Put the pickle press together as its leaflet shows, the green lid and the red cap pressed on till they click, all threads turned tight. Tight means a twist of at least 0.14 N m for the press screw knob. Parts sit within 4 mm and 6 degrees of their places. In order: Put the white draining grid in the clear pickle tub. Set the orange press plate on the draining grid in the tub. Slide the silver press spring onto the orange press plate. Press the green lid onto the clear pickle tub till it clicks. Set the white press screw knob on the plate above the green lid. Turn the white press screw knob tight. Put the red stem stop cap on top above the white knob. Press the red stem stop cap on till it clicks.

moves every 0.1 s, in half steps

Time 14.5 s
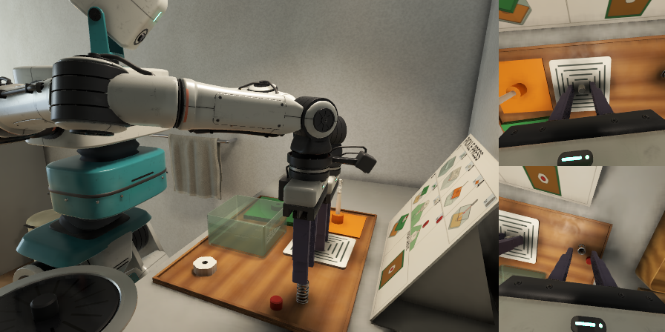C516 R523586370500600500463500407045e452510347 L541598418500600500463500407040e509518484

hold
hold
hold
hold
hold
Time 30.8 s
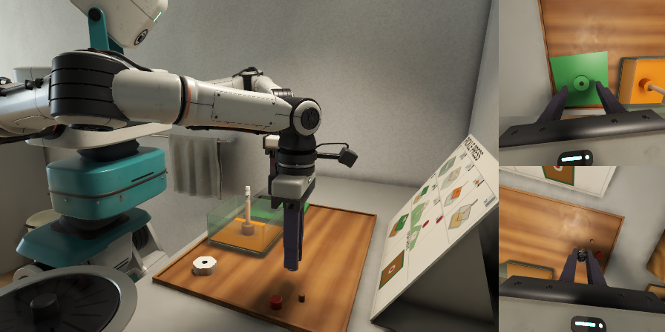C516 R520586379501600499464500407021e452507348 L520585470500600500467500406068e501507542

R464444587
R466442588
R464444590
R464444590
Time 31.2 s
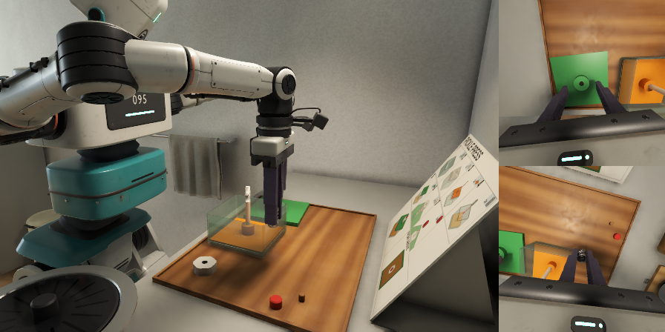C516 R511572401501600499464499407021e453499353 L520585470500600500467500406068e501507542

R464446590
R464448590
R464460587
R466474581
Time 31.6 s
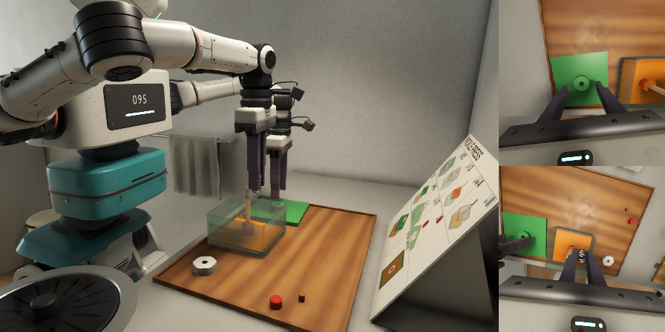C516 R503562418500600499464499407021e456492362 L520585470500600500467500406068e501507542

R477488559
R486500535e506492521
R494504516e502494510
hold
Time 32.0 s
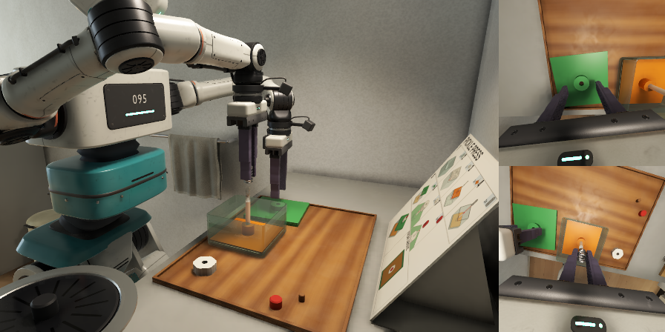C516 R499561429500600499464499407021e457490367 L520585470500600500467500406068e501507542

hold
hold
hold
R500506500
R500512500
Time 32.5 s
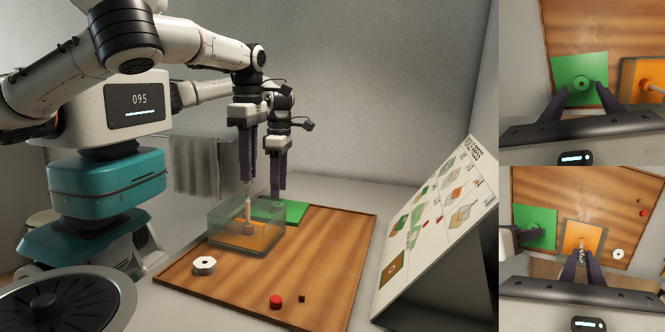C516 R499561429500600500464500407021e457490367 L520585470500600500467500406068e501507542

R501514498
R501518498
R500534500
R500556500
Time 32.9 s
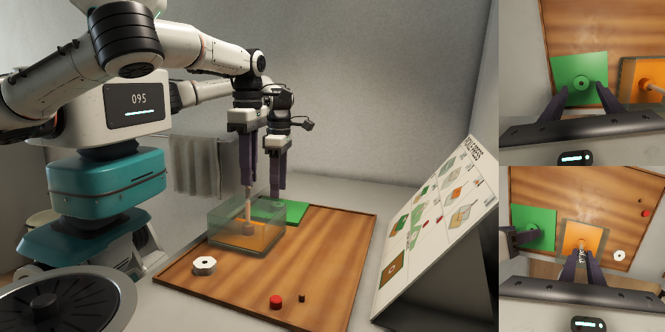C516 R499564429501600500464500407021e458491367 L520585470500600500467500406068e501507542

R499584502
R502578501
R499570502
R500566500
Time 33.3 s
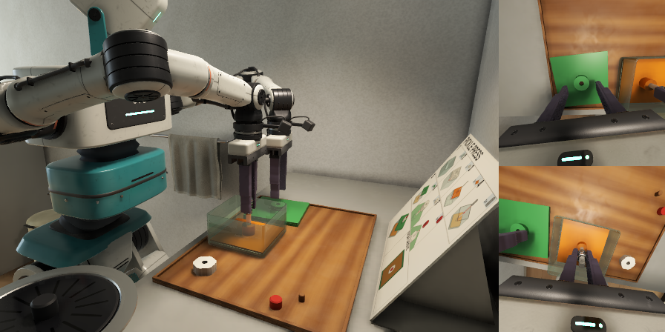C516 R499583429500600500464499407021e460500367 L520585470500600500467500406068e501507542

R501546498
R500524500
R500508500
hold
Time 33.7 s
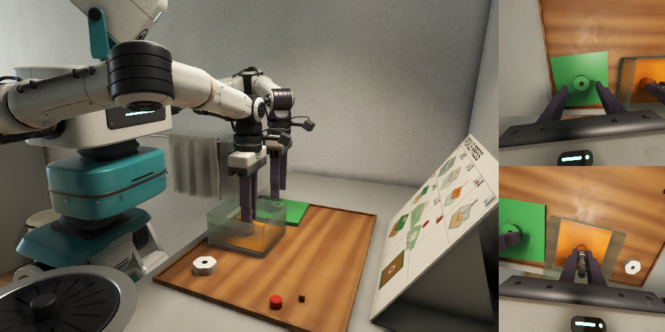C516 R499588429500600500464500407021e461503367 L520585470500600500467500406068e501507542

hold
R500500500500500500520
hold
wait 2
R500496500 L500502500
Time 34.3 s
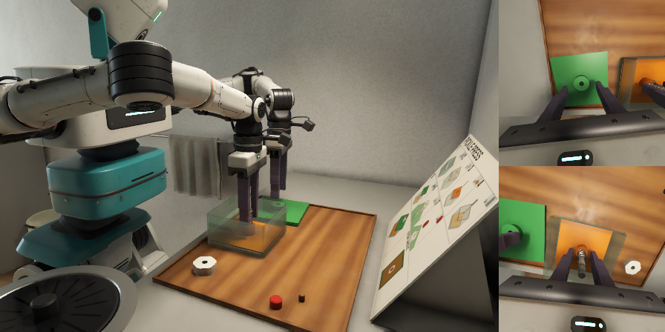C516 R499588429500600500464500407041e461503367 L520585470500600500467500406068e501507542

R500484500 L500514500
R500468500e494478501 L500528500
R500442500e492466501 L500542500
R500418500e487458500 L499550502
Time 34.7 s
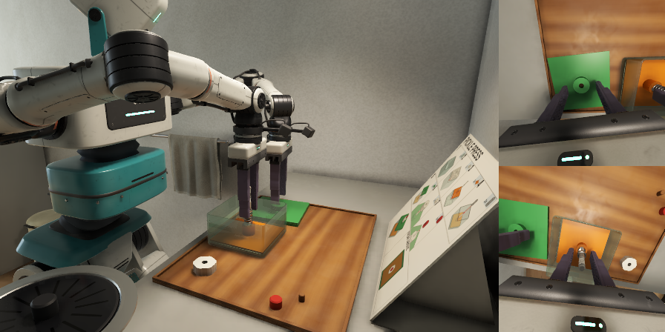C516 R499583429500600500464500407041e460499367 L520590470500600500467500406068e501509542

R497408495502498501500 L500538500
R492416485502496501527 L500520500500500500460
R478442466500488500500 L500508500500500500460
R467472446500480500500 L500504500500500500460
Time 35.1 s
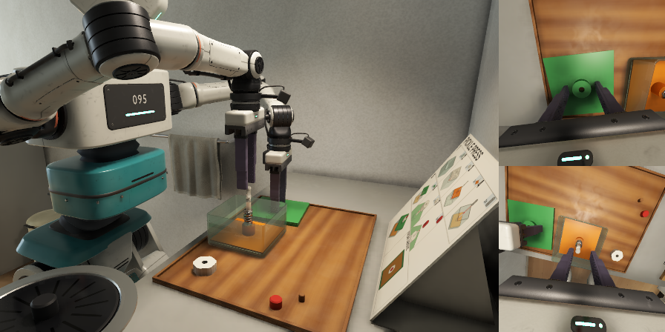C516 R496564426500600500468500405041e456491362 L520597470500600500467500406053e502511541

R458502431499476502500 L500500500500500500460
R453528425499474502500 L500500500500500500490
R453548425500472500500e456522427 L500500500500500500490
R454558428500474500500 L500500500500500500490
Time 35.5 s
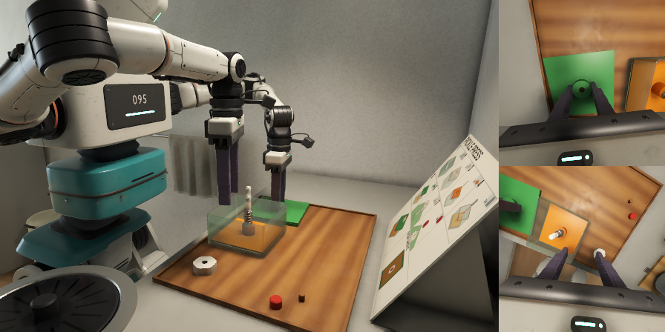C516 R488567412500600500484500401068e447494346 L520597470500600500467500406043e502511541

R455562429499474502500
R457564430499474502500
R458562434499476502500
R462556440499478502500
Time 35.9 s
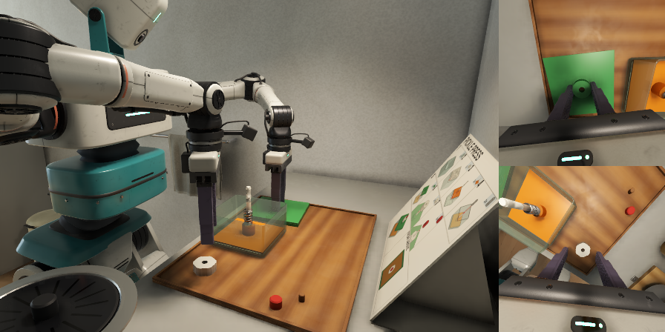C516 R479580396500600500504500400068e437502333 L520597470500600500467500406043e502511541

R473540454500484500500
R483524473500492500500e476506482
R492512488
R498502496500498500500
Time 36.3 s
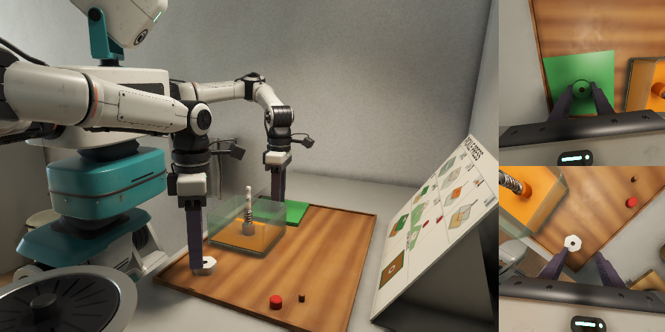C516 R474588388500600500514500401068e431505328 L520597470500600500467500406043e502511541

hold
R500500500
L500496500
L498486499
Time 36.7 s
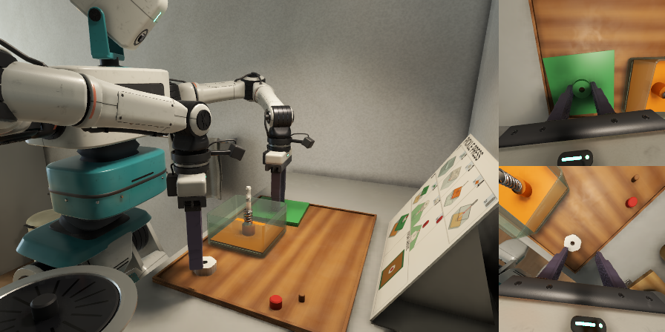C516 R474588388500600500515500401068e430505328 L520597470500600500467500406043e502511541

L498470496
L498442493
L496416489
L488408483
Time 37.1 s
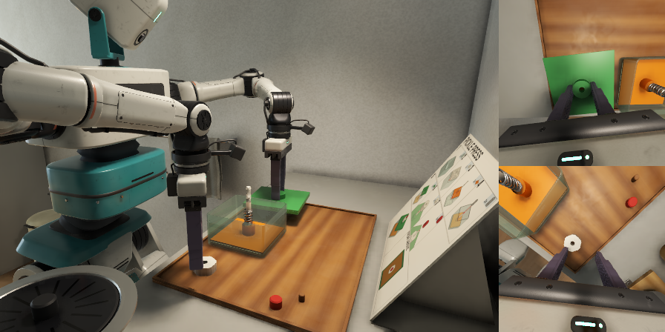C516 R474588388500600500515500401068e430505328 L520587469500600500467500406043e501507541

L483410473502502501500e501456480
L475420455502504501500
L467430439500504500500
L462442430500504500500
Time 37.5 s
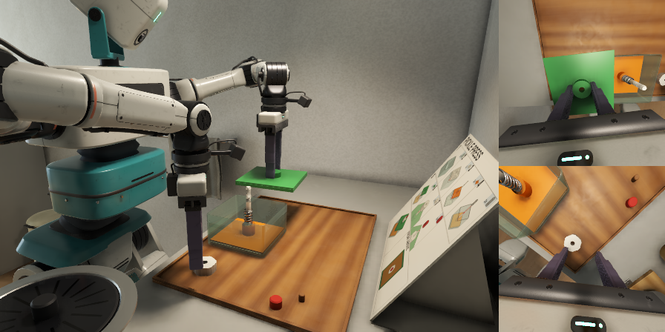C516 R474588388500600500515500401068e430505328 L515569462500600500465500406043e503498534

L459450424500504500500
L454466418500504500500e510468422
L452482413499506502500e508474418
L454494418499506502500e506482421
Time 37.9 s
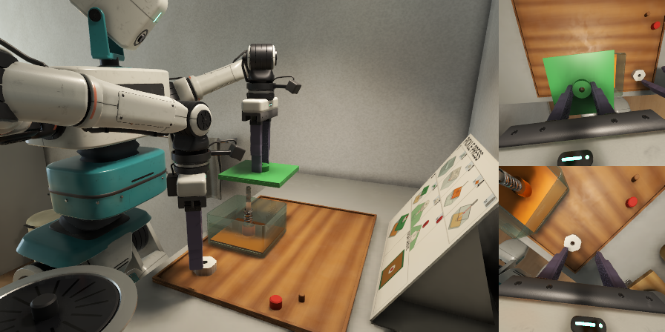C516 R474588388500600500515500401068e430505328 L505559442500600501462501408043e505491517

L459502424497504500500e503490427
L469506446e501496449
L482506469498502499500
L495504488
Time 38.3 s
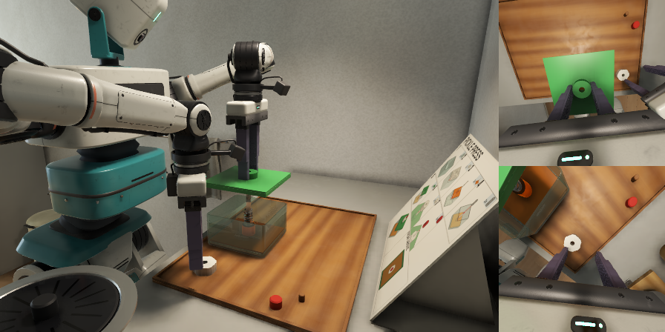C516 R474588388500600500515500401068e430505328 L498560430500600500460500408043e506490504

hold
L500500500
hold
hold
L500504500
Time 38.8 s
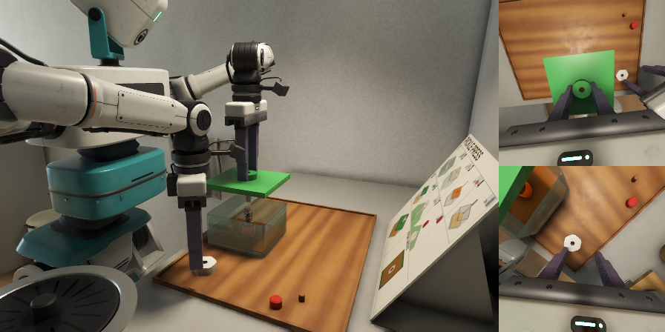C516 R474588388500600500515500401068e430505328 L498560429500600500460500409043e506490504

L500508503
L500518503
L500528500
L498544499501500498500
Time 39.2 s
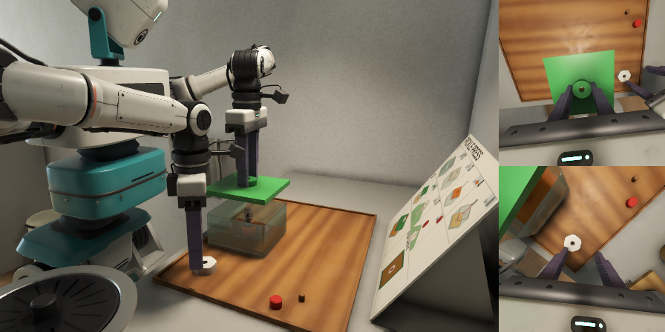C516 R474588388500600500515500401068e430505328 L498565429500600500460500409043e507492504

L496552499502500494500
L496548499
L497534500501500496500
L497524500
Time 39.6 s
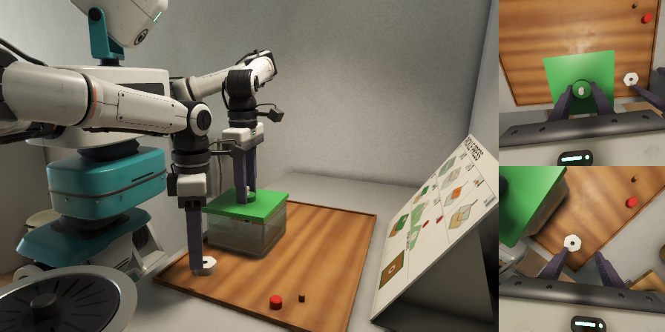C516 R474588388500600500515500401068e430505328 L497575430504600502460503409043e508495502

L500516500
L506508502
L512504505
L510504503499500504500
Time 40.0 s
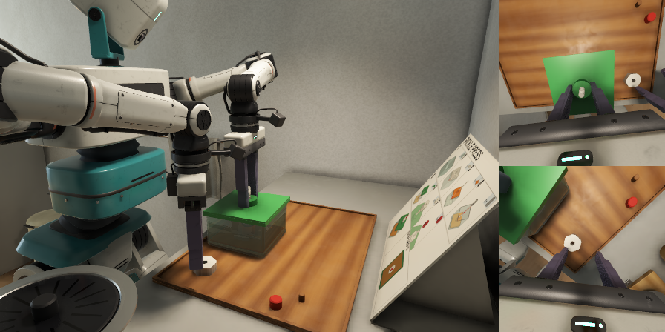C516 R474588388500600500515500401068e430505328 L499577430504600502460503409043e508497502

L504508501498500506500
L498510499499500504500
L496510499499500502500
L496506499499500502500
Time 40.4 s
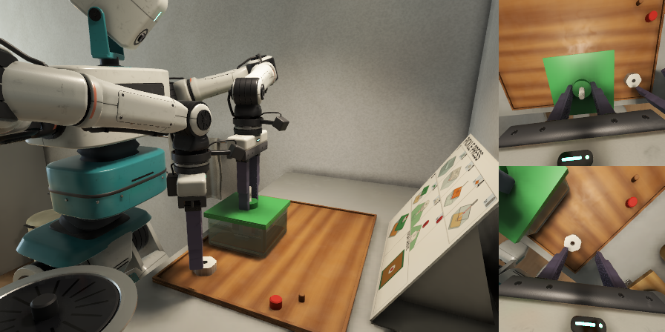C516 R474588388500600500515500401068e430505328 L499578430501600500460500409043e509499503

Le498496499
hold
hold
L498510499
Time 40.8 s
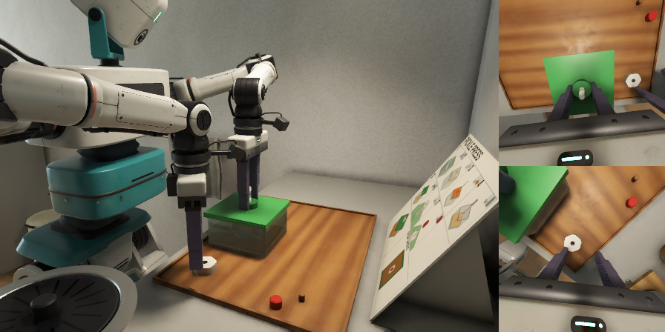C516 R474588388500600500515500401068e430505328 L499578430500600500460500409043e509498503

L498518499
L497528500
L497536500
L497536500
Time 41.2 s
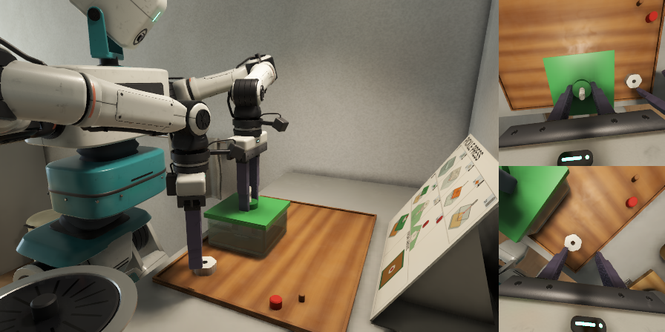C516 R473588388500600500515500401068e430505328 L499579430501600500460500408044e509498503

L496532499
L496520499
L496506499
L496498499
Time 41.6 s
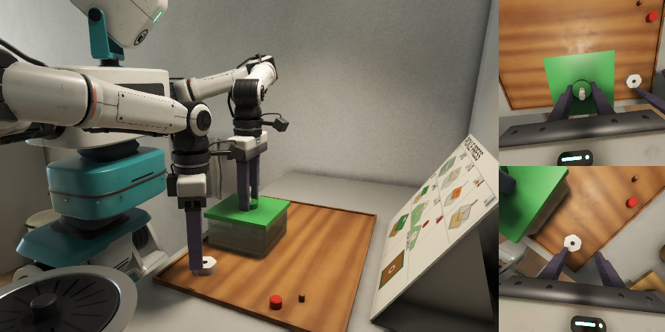C516 R474588388500600500515500401068e430505328 L499579430501600500460500408043e509498503

L496492499
L497490500
hold
hold
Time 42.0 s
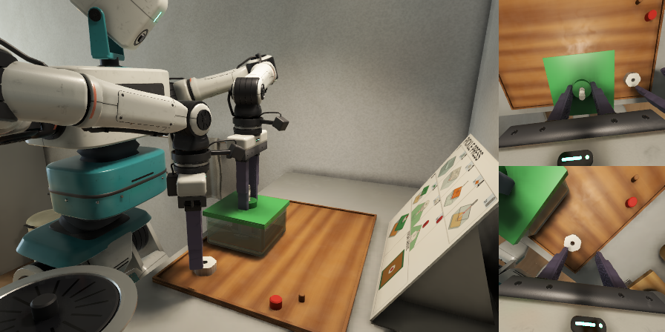C516 R474588388500600500515500401068e430505328 L498578430500600500459500409043e509498503

hold
L500502500
L500506500500500500521
hold
hold
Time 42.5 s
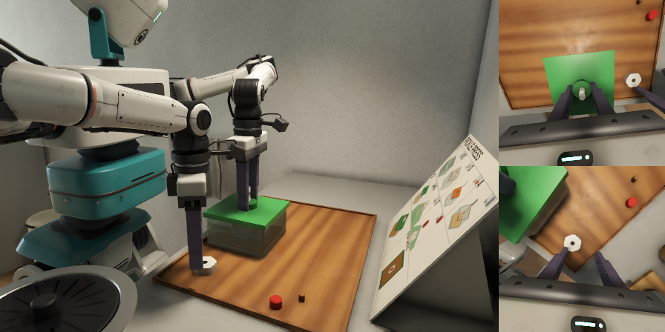C516 R474588388500600500515500401068e430505328 L498579430500600500460500409043e509499503

L500500500
hold
hold
R500502503 L500498500
